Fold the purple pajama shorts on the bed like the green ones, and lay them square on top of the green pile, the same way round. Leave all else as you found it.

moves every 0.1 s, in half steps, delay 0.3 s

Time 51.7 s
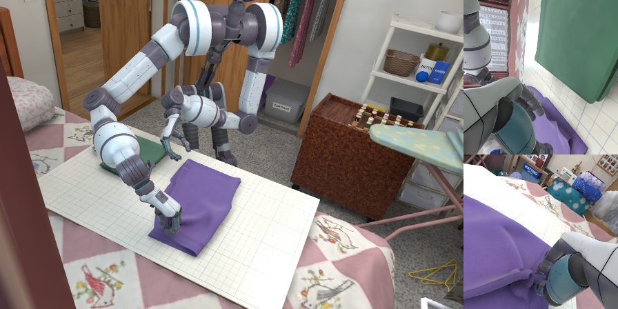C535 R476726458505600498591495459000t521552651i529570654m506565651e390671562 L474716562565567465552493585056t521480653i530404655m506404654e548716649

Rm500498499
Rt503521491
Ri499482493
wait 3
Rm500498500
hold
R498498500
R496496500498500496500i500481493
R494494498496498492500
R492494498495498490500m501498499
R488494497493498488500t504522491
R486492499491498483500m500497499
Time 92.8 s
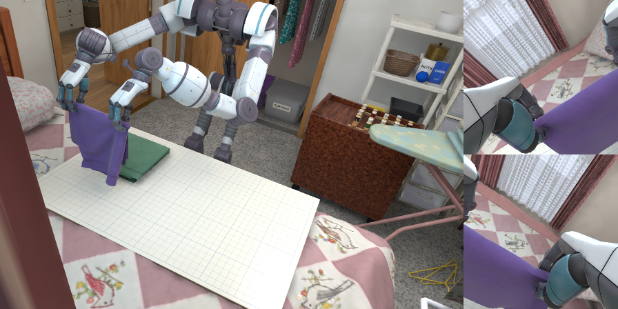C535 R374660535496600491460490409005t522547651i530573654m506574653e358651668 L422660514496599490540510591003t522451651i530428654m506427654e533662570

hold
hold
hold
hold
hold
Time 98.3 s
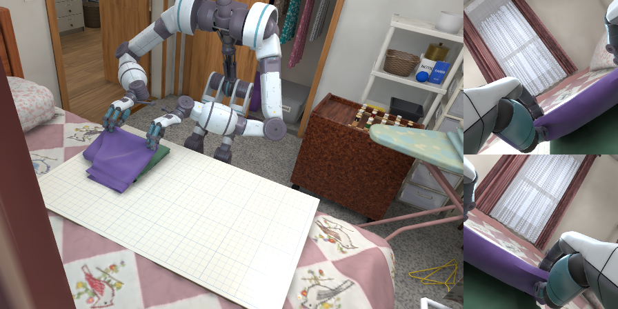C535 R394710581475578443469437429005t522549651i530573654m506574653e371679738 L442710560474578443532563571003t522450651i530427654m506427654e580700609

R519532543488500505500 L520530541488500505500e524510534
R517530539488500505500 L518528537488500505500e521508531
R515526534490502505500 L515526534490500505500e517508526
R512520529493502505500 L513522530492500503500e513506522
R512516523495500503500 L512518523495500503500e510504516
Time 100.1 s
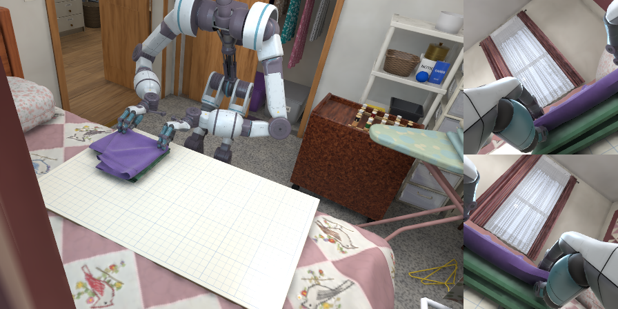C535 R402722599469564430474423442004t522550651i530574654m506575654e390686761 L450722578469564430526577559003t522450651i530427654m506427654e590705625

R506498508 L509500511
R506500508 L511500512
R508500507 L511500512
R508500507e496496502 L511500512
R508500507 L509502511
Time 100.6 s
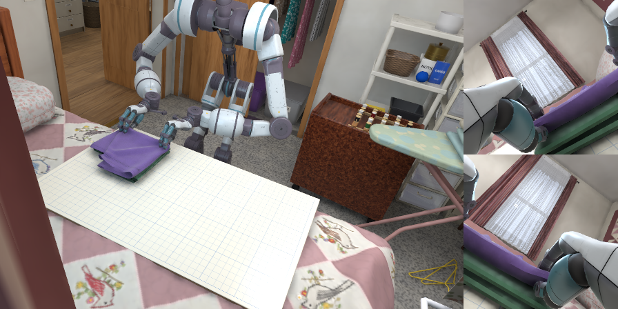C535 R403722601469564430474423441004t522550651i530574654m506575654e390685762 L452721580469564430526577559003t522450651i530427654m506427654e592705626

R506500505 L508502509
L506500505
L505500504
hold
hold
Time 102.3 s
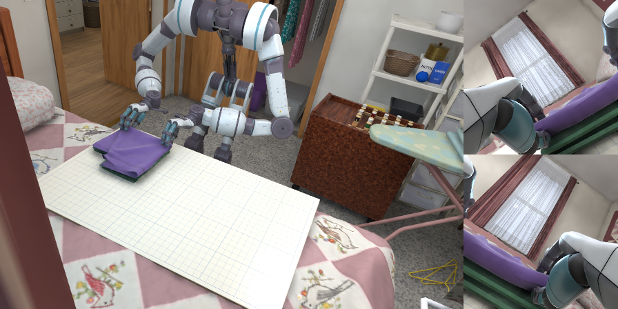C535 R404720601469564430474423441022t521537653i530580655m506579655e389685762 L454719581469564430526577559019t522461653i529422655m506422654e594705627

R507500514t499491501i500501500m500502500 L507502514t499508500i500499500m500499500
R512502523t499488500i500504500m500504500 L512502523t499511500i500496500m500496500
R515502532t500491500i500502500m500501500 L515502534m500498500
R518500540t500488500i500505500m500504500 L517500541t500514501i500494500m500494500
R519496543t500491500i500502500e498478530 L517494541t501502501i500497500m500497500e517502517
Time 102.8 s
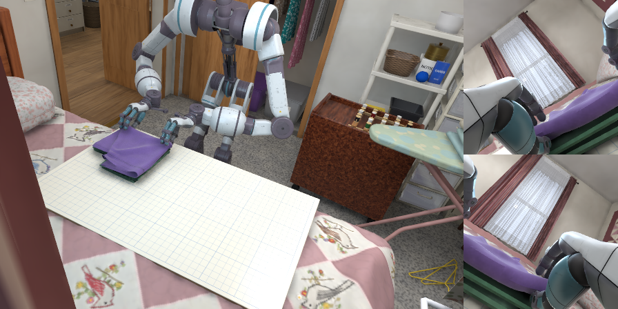C535 R405719602469564430474423442034t521530653i530584655m506585655e389684762 L454718582469564430526577559031t521468653i529418655m506417655e594704626

R516488543t500499500i500505500m500505500 L523488538i500495500m500495500e519498511
R507482541t500504500 L525482532t501496500
R490474533t500502500i500506500m500506500 L530476518t500501500i500494500m500494500
R472470526503500500500t500502500i500503500m500503500 L534470500501500498500t500499500i500499500m500499500
R462466523t500497500i500505500m500505500 L536466489t500502500i500497500m500497500
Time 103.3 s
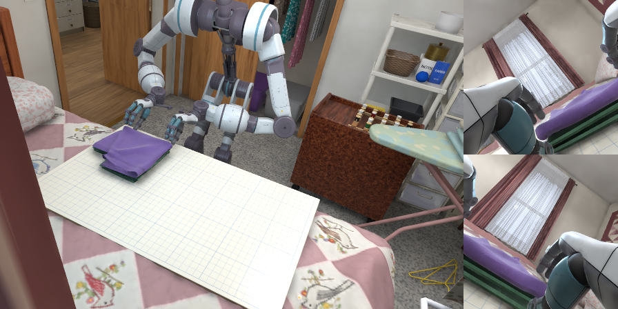C535 R409718612469564430474423441050t521519653i530589655m506589655e389679770 L459717592469564430526577559045t521477654i530412655m506412655e599705631

R456462523t500499500i500501500m500501500e453434515 L539464486t500501500i500499500m500499500
R453460523t500496500i500504500m500504500e448428511 L540460484503500500500t500504500i500496500m500496500
R452460522t500499500i500501500m500501500 L540458482t500501500i500500499m501500500e538470477
R453460517501502498500t500496500i500504500m500504500 L538458477t500503500i500497500m500497500e535468475
R451460513503502500500t500499500i499501500m500501500 L535460475t500501500i500499500m500499500
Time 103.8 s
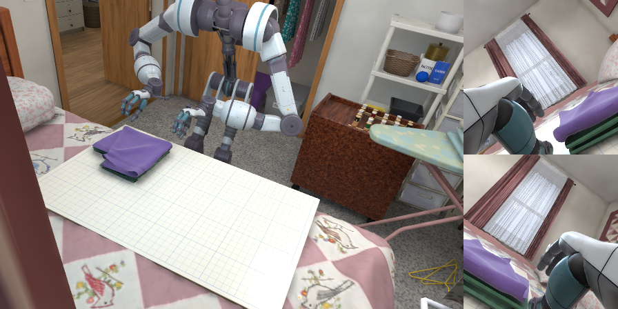C535 R402709619470565431474424440055t521520653i530596655m506596655e380665775 L468709592469565430526576559050t521477654i530407655m506407655e607700630

R452464509t500496500i499504500m500504500 L532464475501500498500t500504500i500496500m500496500
R455468509t500499500i500501500m500501500 L529466475t500501500i500499500m500499500
R461470506t500496500i500504500m500504500e460430489 L524470478t500504500i500497500m500497500
R465472504t500499500i500501500m500501500e463434484 L521474479500498500500t500501500i500499500m500499500
R472478502503502500500t500496500i500504500m500504500e474448488 L516480482t500504500i500496500m500496500
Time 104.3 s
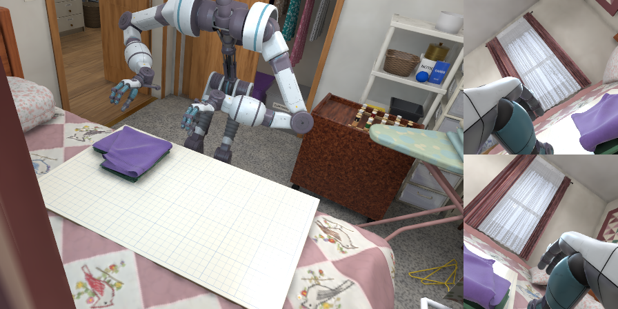C535 R389699624470566431473425439062t521517653i530599655m506599655e367644776 L478699587469566432527575561057t521480654i530404655m506403655e617692625

R479486503t500498500i500501500m500501500e484464494 L512484486t500501500i500499500m500499500
R486490501t500495500i500504500m500504500e488476495 L509488492t500504500i500496500m500496500
R490490499t500493500i500506500m500506500e493484496 L508492494t500507500i500494500m500494500
R494494500t501491500i500509500m500509500e497492497 L504496495t500510500i500491500m500491500
Rt501489500i500510500m500510500 Lt501511500i500490500m500490500
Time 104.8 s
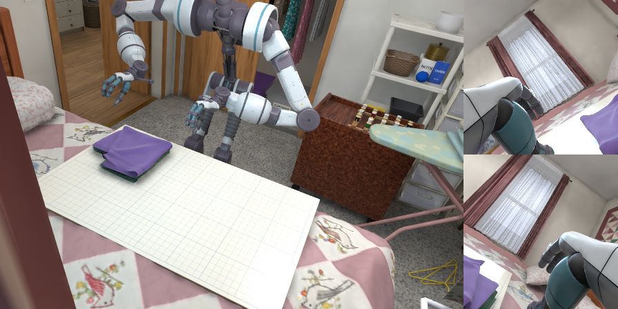C535 R381693625470567432473426438070t521513653i530603655m506604655e359629773 L483692582470567432527575561064t521484654i530400655m506399655e622687621

Rt500489500i500511500m500511500 Lt501511500i500489500m500489500
Rt500489500i500510500m500511500 Lt500511500i500489500m500489500
R500500500t500490499i500510499m500511499 Lt500511500i500490500m500489500
Rt500491499m500510500 Lt500510499m500490500
Rt500494499i500505499 Lt500508498i500491499m500490500
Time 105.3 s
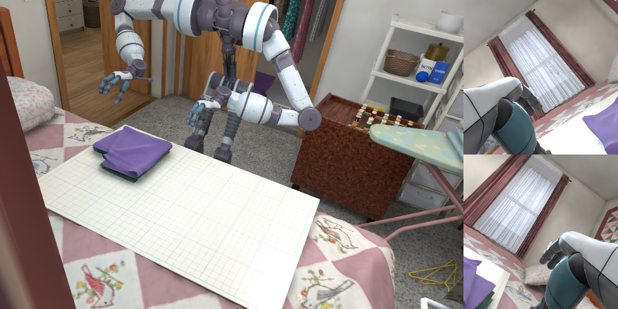C535 R380692625470567432473426439097t521499653i530617655m506617655e358626772 L484691581470567432527575561091t521497654i530387655m506387655e623686621

Ri500504499m500503500 Li500494499
Lt500503499i500496499
Ri500501500
hold
hold
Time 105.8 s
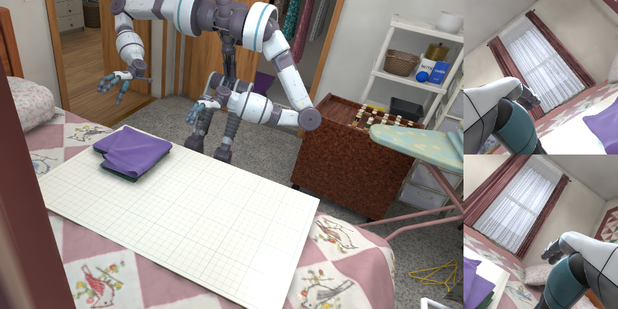C535 R380692625470567432473426439119t521487652i530629654m506630655e358626772 L484691581470567432527575561119t521512652i530371654m506370655e623686621

hold
hold
hold
hold
hold
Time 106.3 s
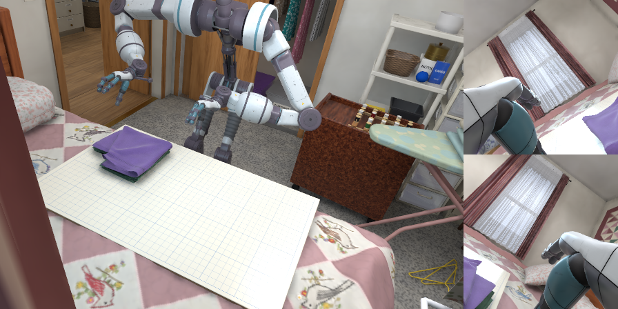C535 R380692625470567432473426439119t521486652i530630653m506630655e358626772 L484691581470567432527575561119t521514652i530374655m506370655e623686621

hold
hold
hold
hold
hold
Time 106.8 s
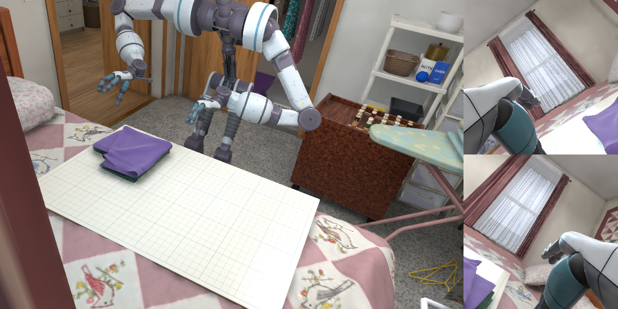C535 R380692625470567432473426439119t521486652i530630653m506630655e358626772 L484691581470567432527575561119t521514652i530374655m506370655e623686621

done
